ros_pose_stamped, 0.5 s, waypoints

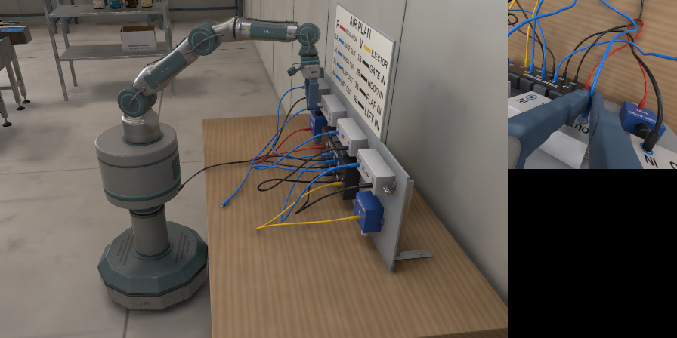R 707 -255 1031, 6 -25 -97, -8 96 -26, 8. Base. Camera 488 -1783 1663, 1 87 -50, 100 -1 -1
pose: {position: {x: 0.7070, y: -0.2545, z: 1.0308}, orientation: {x: -0.046, y: 0.990, z: -0.130, w: 0.023}}
gripper: {position: 0.0077}
base: {forward: 0.0000, left: 0.0000, turn_left: 0.000}

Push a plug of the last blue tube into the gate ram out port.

pose: {position: {x: 0.7128, y: -0.2539, z: 1.0312}, orientation: {x: -0.046, y: 0.990, z: -0.131, w: 0.028}}
gripper: {position: 0.0054}
base: {forward: 0.0004, left: 0.0000, turn_left: 0.001}
